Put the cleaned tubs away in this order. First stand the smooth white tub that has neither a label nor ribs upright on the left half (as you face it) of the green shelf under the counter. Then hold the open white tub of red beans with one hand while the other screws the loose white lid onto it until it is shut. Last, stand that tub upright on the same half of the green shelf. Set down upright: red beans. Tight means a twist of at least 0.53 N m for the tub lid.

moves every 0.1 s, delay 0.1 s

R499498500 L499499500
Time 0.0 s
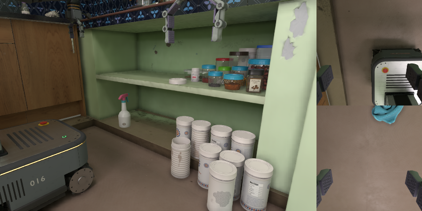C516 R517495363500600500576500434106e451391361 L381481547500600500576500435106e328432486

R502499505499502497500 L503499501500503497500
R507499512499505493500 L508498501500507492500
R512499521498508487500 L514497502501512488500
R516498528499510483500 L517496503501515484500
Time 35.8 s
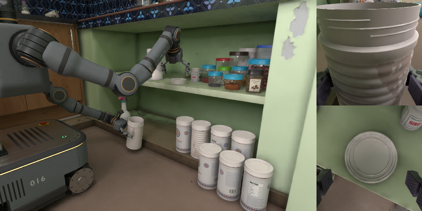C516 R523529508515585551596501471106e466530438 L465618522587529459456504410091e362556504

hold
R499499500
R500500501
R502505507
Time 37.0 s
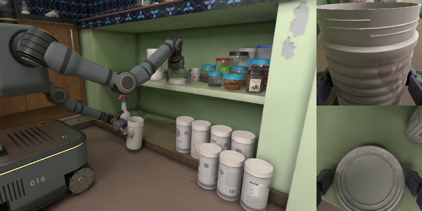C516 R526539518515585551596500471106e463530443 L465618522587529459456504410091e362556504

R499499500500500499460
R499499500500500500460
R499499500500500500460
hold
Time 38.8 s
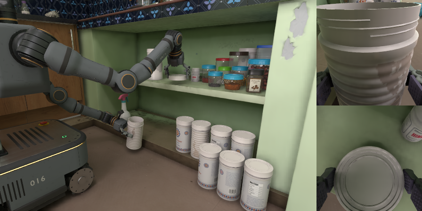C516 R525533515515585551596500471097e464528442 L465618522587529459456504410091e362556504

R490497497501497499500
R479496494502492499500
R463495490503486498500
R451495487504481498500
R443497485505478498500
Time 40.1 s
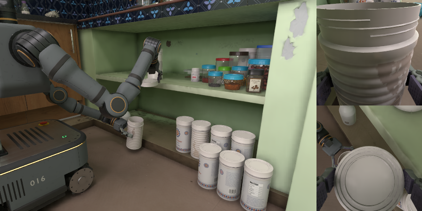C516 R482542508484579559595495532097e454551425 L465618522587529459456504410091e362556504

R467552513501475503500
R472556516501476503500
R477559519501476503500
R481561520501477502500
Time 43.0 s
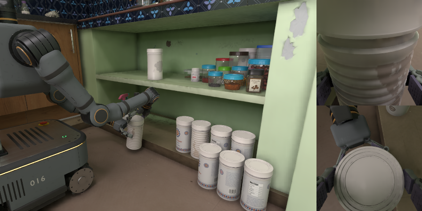C516 R464597522457576550579504562097e433562433 L465618522586529459456503410091e362556505

R501501501498523502500
R501501501497523502500
R501501501497523502500
R502501501497523502500
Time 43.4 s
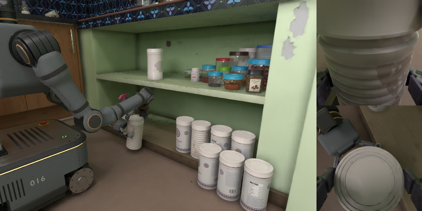C516 R465597522469576557592508539097e428565429 L465618522586529459456503410091e362556505

R502501501498522502500
R501501501499516501500
hold
R500501500500504500500
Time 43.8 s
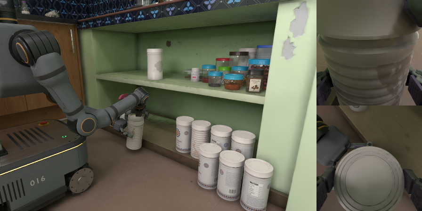C516 R465597522481577560598510518097e423567428 L465618522586529459456503410091e362556505

R500501500
hold
hold
R500501501500500500510
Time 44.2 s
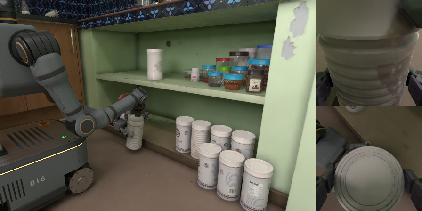C516 R465597522481577561598511516097e423567427 L465618522586529459456503410091e362556505

hold
hold
hold
R500498499497500499500
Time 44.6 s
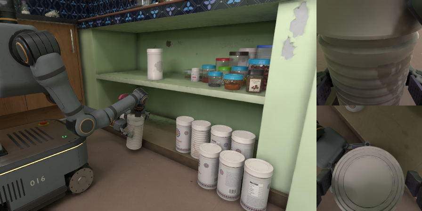C516 R465598522481577561598511517106e423567428 L465618522587528459456504410091e362556504

R500499499492499498500
R500499499487499497500
R500500498482498497500
R500500498480498497500
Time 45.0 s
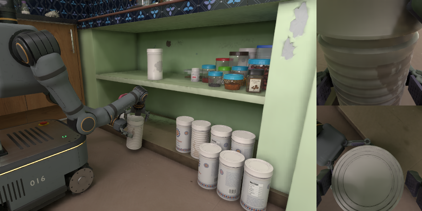C516 R465598522483584551598510516106e423566433 L465618522587529459456504410091e362556504

R500500497479498496500
R500500498479498496500
R500500498478498496500
R500499498479498496500
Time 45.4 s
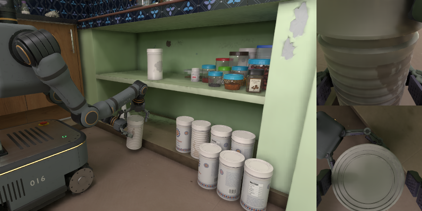C516 R465598521485594529598511516106e423561443 L465618522587529459456504410091e362556504

R500498497481498497500
R499498498487488495500
R500499499495470494500
R499499499502452493500
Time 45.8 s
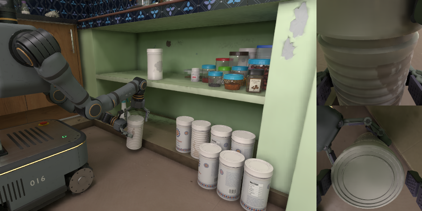C516 R465598521488599511596509526106e424556451 L465618522587529459456504410091e362556504

R500499499506442494500
R500499500508439494500
R500499500508439494500
R500499500508439493500
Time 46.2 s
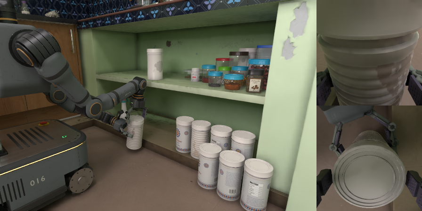C516 R465598521487599510559499581106e424556451 L465618522587528459456504410091e362556504

R500499500508439493500
R500499500508439493500
R500499500508439494500
R500499499507439494500
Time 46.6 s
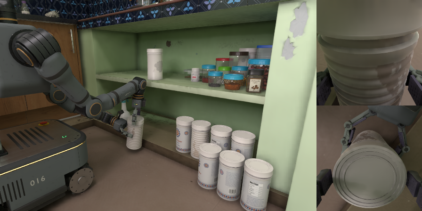C516 R465598521488599510493489599106e424556451 L465618522587528459456504410091e362556504

R500499499507439494500
R500499500506449495500
R499498500504468497500
hold
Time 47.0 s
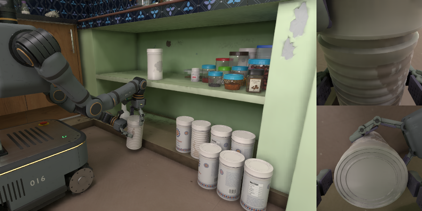C516 R465598521487599510437485576106e424556451 L465618522587528459456504410091e362556504

R499498500501497499500
R500499500501500500460
R500499500500500500460
R500499500500500500460
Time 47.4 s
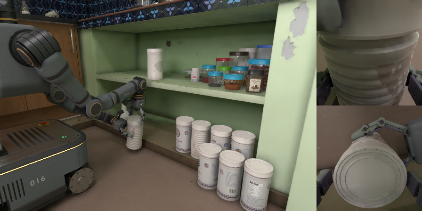C516 R465598521487599510435484574102e424556451 L465618522587528459456504410091e362556504

R500499500500500500460
R500500499500500499490
R500500499500500500490
R500500499498512501490
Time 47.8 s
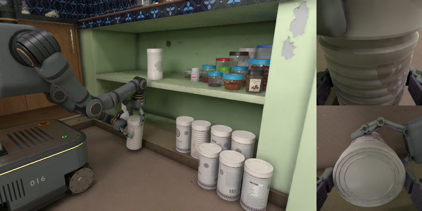C516 R465598521487599510435484574096e424556451 L465618522587529459456504410091e362556504

R500501499496533503500
R500501499493553505500
R500501499492565506500
R500501499491569507500
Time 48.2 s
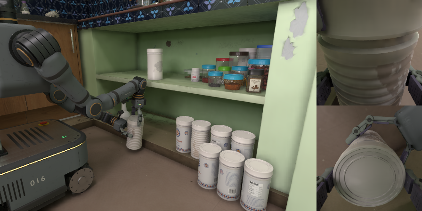C516 R465598521488599511475487596096e424556451 L465618522586529459456503410091e362556505

R500501499491570507500
R500501499491569507500
R499501499491569508500
R499501499491569508500
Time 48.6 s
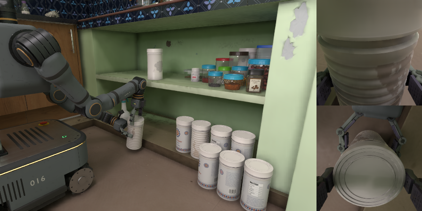C516 R465598521488599511551497586096e424556451 L465618522586529459456503410091e362556505

R499501500491570508500
R499501500491570508500
R499501500491570508500
R499501500491569508500
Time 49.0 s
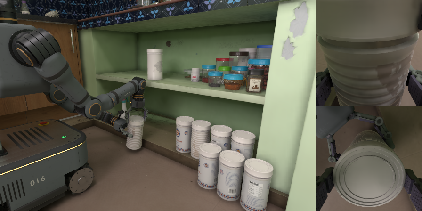C516 R465598521489599510597508524096e423556451 L465618522586530459456503410091e362556505

R499501500492569508500
R499501500492569508500
R499501499492570508500
R500501500492570508500
